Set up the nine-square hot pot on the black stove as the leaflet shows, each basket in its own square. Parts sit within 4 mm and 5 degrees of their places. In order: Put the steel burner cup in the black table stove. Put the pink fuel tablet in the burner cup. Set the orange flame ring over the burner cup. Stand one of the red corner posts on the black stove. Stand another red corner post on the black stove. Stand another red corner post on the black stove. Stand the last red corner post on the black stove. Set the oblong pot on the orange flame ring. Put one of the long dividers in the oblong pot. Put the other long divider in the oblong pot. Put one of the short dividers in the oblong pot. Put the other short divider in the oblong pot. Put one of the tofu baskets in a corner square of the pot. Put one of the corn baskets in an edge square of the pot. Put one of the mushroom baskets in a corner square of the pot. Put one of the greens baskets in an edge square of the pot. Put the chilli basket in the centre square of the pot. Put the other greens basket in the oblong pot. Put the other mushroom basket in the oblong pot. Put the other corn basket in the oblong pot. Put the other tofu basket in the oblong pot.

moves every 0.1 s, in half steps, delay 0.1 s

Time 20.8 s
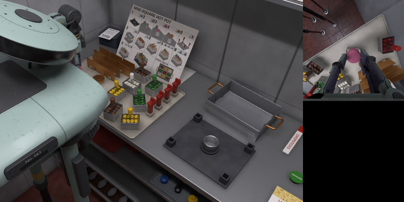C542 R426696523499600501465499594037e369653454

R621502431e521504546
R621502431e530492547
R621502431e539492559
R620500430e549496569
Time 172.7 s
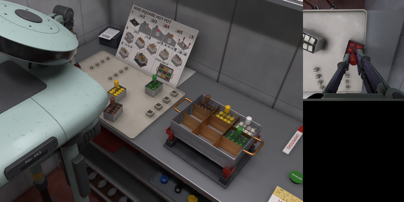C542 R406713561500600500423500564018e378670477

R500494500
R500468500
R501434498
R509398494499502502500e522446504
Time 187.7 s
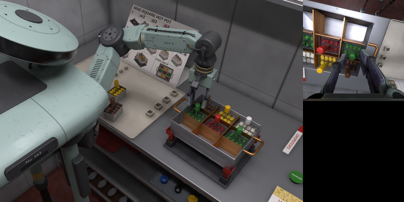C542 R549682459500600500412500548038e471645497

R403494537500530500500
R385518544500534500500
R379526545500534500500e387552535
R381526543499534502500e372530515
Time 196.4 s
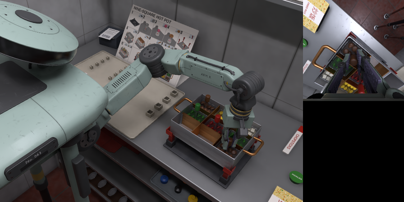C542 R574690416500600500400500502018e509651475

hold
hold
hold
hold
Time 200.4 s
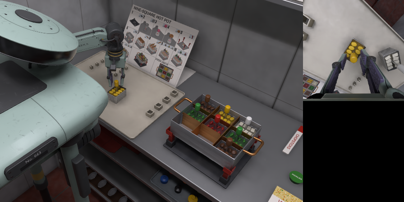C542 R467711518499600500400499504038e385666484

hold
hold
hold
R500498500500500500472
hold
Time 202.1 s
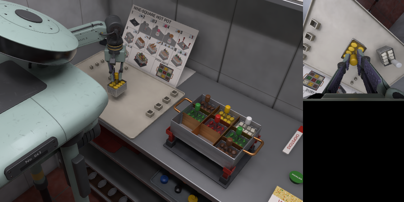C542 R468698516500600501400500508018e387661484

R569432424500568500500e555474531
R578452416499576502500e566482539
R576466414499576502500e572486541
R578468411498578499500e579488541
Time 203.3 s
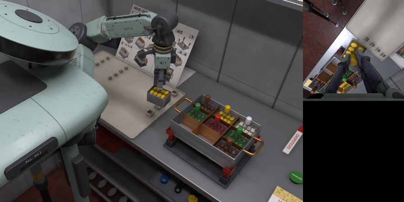C542 R516670465499600500500500600018e442645500

R601494408500516497500e616466464
R601498411e625488463
R601500411e628498455
R600502415
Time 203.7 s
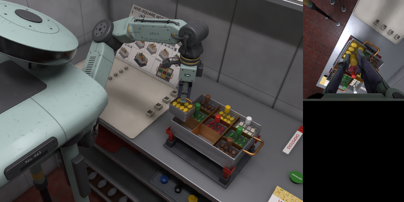C542 R537668446499600500514500599018e468639494

R583506429e599510454
R556514452e570524473
R532518474
R513512492
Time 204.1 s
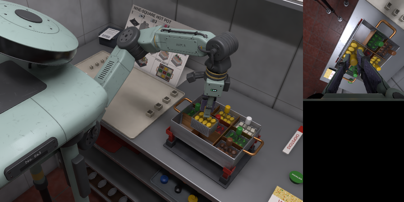C542 R554669431500600500514500599018e490641485

hold
hold
hold
hold
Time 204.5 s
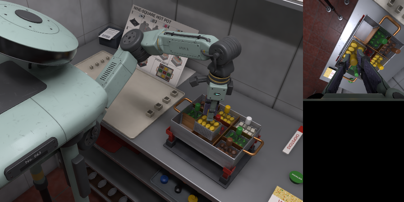C542 R556671430500600500514500599018e491642484

R502508504
R505516506
R504526505
R502530501
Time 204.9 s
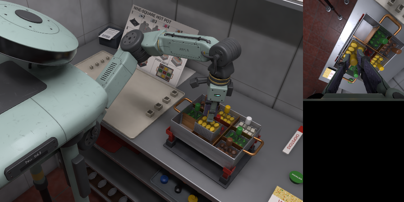C542 R557673431500600500514500599018e491643485

R500542500
R500550500
R500556500e499522514
R500552500e499518512
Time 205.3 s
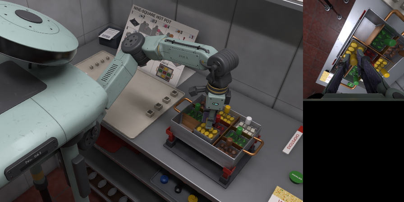C542 R557683431500600500514500599018e492647487

R499540502e498514509
R500526500
R500510500
hold
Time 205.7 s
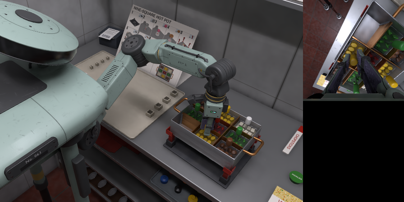C542 R557690431500600500513500599018e491650489

hold
R500500500499500502520
hold
hold
hold
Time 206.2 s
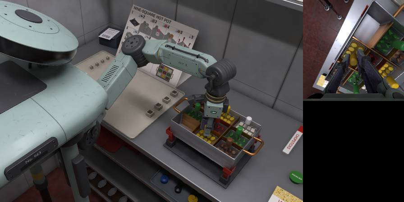C542 R557690431500600500513500599023e492651490

hold
hold
R500484500
R500456500
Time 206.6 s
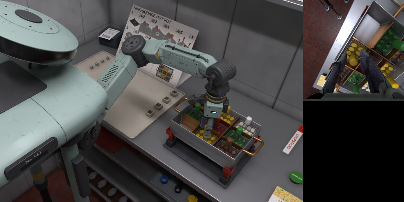C542 R557690431500600500514500599038e492651490

R483436512
R453436537
R423458563e420490540
R404490578e399510555
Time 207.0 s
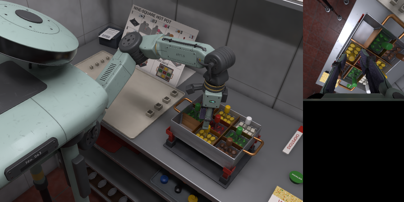C542 R552679434500600500513500599038e488647490

R394510586e387528561
R390516588e371526553
R389518589e355516537
R390518588500502503500e342504517
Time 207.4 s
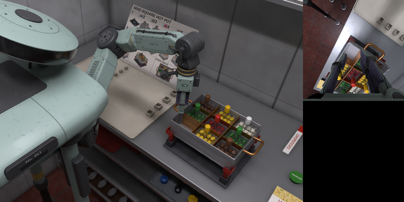C542 R531679451501600500513500599038e463651502

R393516587e343506503
R393516587e342506487
R391516586e343504470
R389516589e347508458
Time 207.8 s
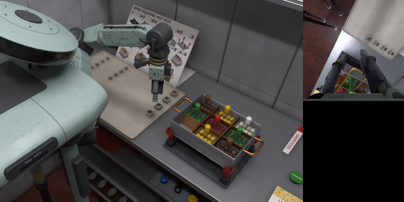C542 R508683469500600500514500599038e430653503

R391516586e361510446
R393516587502502501500e369504432
R390516588e381498422
R390516588e398492416
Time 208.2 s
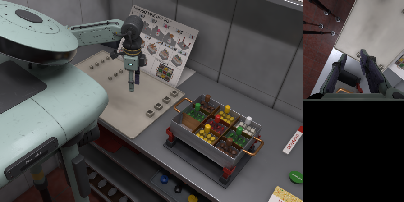C542 R485686487500600499515500599038e400655491

R390516588e417500424
R393516587e434500428
R393516587e447502438
R392516589e459496445
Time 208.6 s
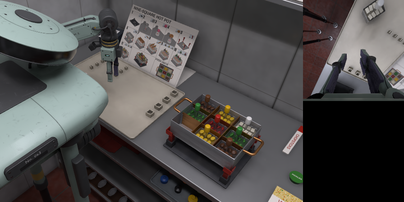C542 R461689505500600499515501599038e381655474

R393516587502502501500e469508462
R393516587e477520478
R410520575e484516485
R440526550e492496484
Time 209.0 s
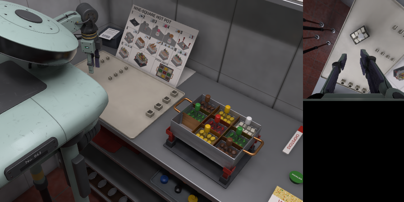C542 R439692522500600499516501599038e374658466

R468522526e496486485
R487512510
hold
hold
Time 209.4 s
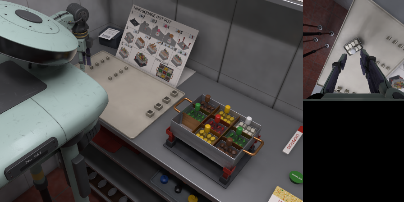C542 R430696529500600499516501599038e372657463

hold
R498520499
R497542498
R498558499e488526496
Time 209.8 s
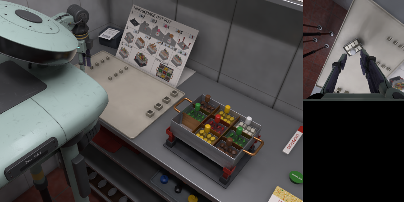C542 R430699529500600500516500599038e372657463

R500558500e490524497
R500550500e491522498
R500542500
R500524500
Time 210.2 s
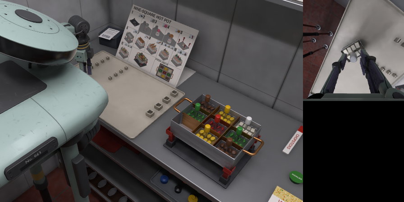C542 R430710529500600500516500599038e370663463

hold
hold
hold
R500500500502500501473
hold
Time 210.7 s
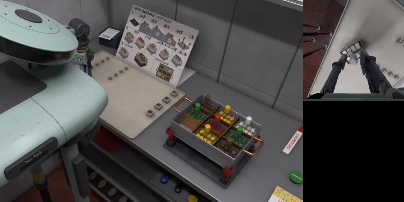C542 R430712529500600500516500599038e369664463

hold
hold
hold
hold
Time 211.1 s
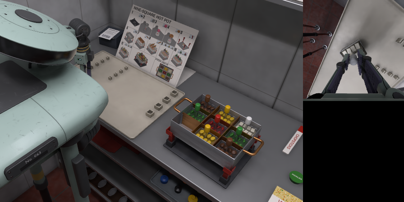C542 R430712529499600501516500599019e369664463

hold
hold
R500484500
R500454500
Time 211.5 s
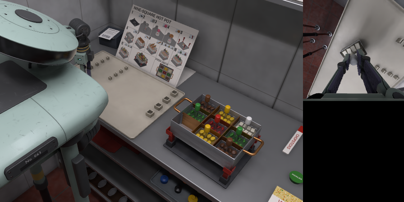C542 R430712529499600501516500599018e369664463

R509418494e514456498
R523392482500498500500e521440498
R547390463500492500500e526436499
R576410442500488500500e527450507
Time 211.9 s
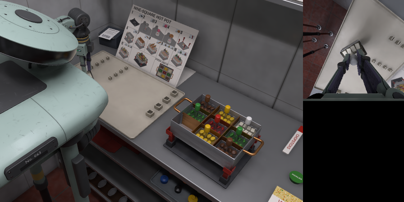C542 R432697527499600501515499599018e372657462

R595442426500486500500e528474523
R607460420498484499500e533490539
R610468415498482499500e541496553
R610472415498482499500e553496562
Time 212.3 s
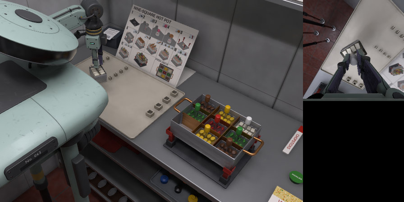C542 R450683513499600502506498600018e378649467

R609474417498484499500e563498569
R609474417498484499500e580496574
R610472415498484499500e591484568
R614470413498482499500e601468555
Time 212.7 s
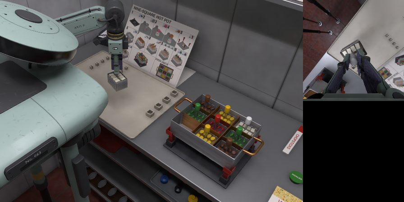C542 R473677496499600502493498600018e391648480

R613472415498482499500e604454538
R610472415498482499500e614460535
R610472415498484499500e631480542
R613474415498486499500e646492541
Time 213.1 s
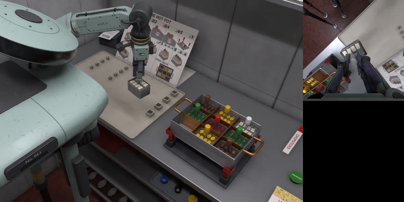C542 R497670479498600501481499598018e413639490

R610482415498488499500e650498527
R608486411500490497500e652502513
R607492410500494497500e645498496
R605498409e642500483
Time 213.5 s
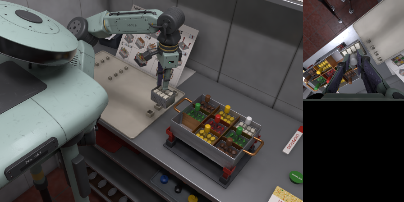C542 R520666461499600501472499596018e445638496

R588510421e614500478
R553528452
R526532479
R509520494
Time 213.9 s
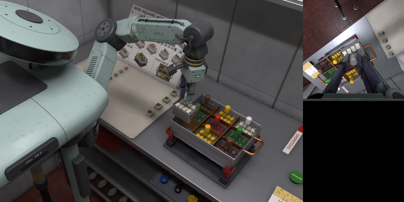C542 R538668445499600501471499596018e468637492

hold
hold
hold
R502508504
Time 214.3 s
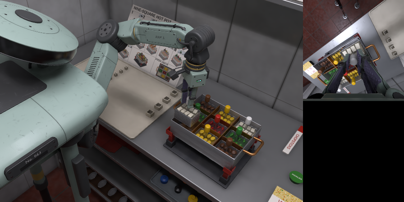C542 R539670444499600500471500596018e469638493

R504518505500498500500
R504526505
R500530503
R500542500
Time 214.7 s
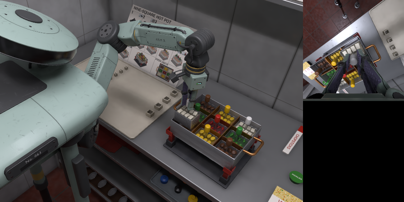C542 R540675445499600500470500595018e469640494

R500552500
R500554500e496520512
R500552500e496518512
R500538500e498514509
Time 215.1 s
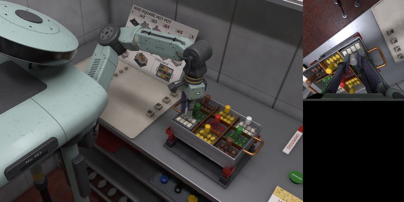C542 R540685445499600500470500595018e469644497

R500524500e498510506
R500512500
hold
hold
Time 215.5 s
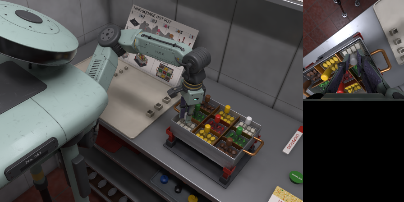C542 R540690445500600500470500595018e469646498

R500500500500500500513
hold
hold
hold
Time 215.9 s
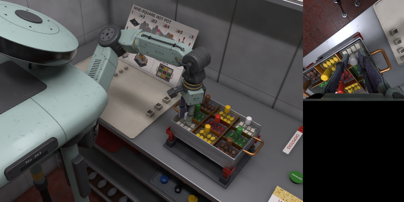C542 R540690445500600500470500595029e469646498

hold
hold
R500482500
R500452500
R500432500
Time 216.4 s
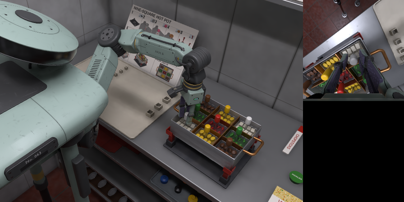C542 R540689445499600500470500595031e469646498

R500432500e499470484
R500450500
hold
R500496500
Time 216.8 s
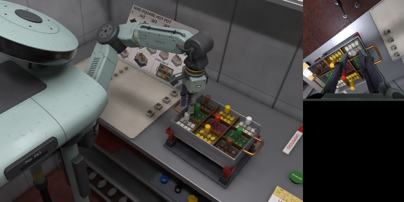C542 R540676445500600500470500595031e469641495

hold
hold
R474494485500500500540e491504506
R443486470500500500540e488516513
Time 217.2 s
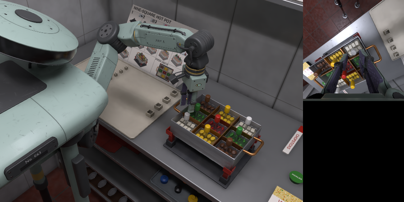C542 R539675445499600500470500595031e469640494

R412476454500500500540e474508511
R398474446500500500540e461492506
R409478452500500500540e462484501
R435484467499500502540e474486498
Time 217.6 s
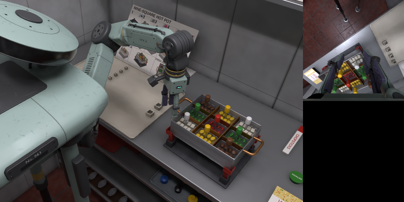C542 R521670435501600501470499595057e463641496

R466492482498500503540
R488498493499500502540
R498500499499500502540
R500500500499500502532
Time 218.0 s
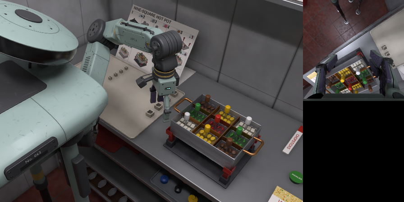C542 R515669432501600500470500595092e460639496

hold
hold
hold
hold
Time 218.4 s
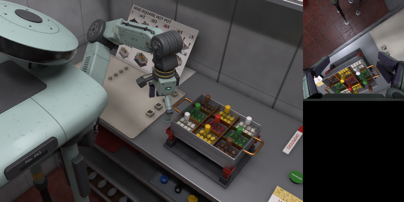C542 R515669432500600500470500595120e460639496

hold
hold
hold
hold
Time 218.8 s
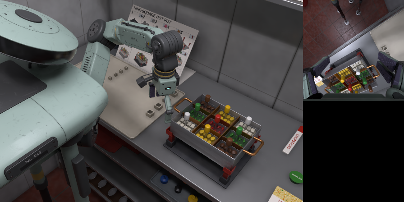C542 R515669432500600500470500595120e460639496

hold
hold
hold
hold
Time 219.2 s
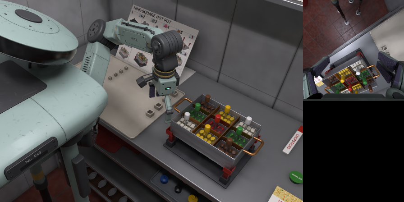C542 R515669432500600500470500595120e460639496

done
